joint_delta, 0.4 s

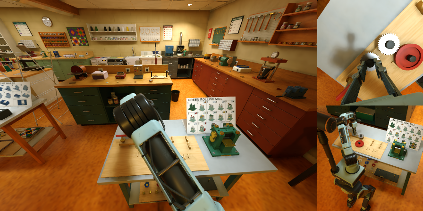R joints -52 49 -29 77 25 59 40, 520 340 76, 0 1 -100, -36 -93 -1, 27. Torso joints 340. Base. Camera 9 143 677, 84 8 -54, 9 -100 0

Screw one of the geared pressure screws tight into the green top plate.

R499494498499497506501491 B500500500
